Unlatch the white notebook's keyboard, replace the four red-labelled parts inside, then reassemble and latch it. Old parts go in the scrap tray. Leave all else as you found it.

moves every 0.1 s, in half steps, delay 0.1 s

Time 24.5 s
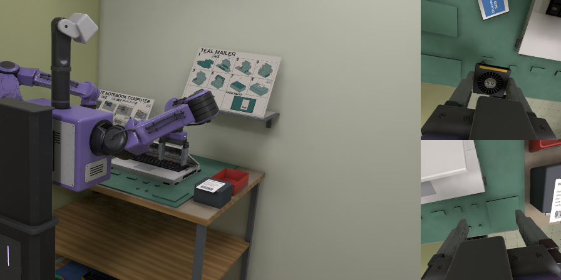C515 R470634654500600500590500456094e495559577 L370636704500600500589500455063e289566691

L476600581
L478596571
L485584548
L491568524
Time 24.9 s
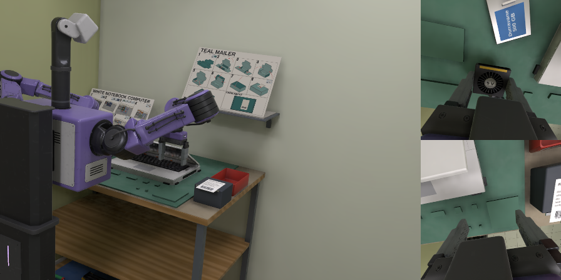C515 R470634655500600500590500456094e495559577 L366653717499600499590500456063e289575695

L497550507
L500534500501498498513
L503518499
L502508501
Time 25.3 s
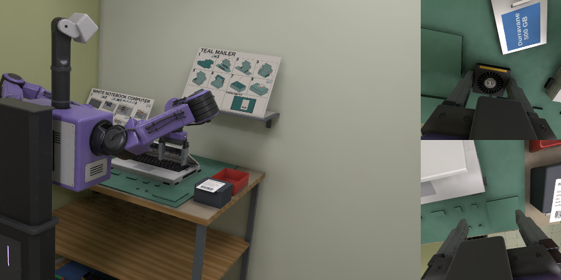C515 R470634655500600500590500456094e495559577 L366662719500600500590500456076e290579696

hold
hold
hold
R501490492 L498480499e491502496
R504480482 L502460496503502499500
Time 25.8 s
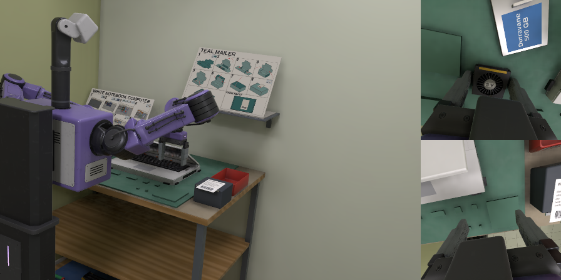C515 R470634654500600500590500456094e495559577 L366663719500600500590500457076e290579697

R505462465e509524456 L520446485508504493500
R506450452e516542446 L539446472517506486460
R507452455e518548451 L558454460523510478460
R507464466e513540466 L566462456529512474460
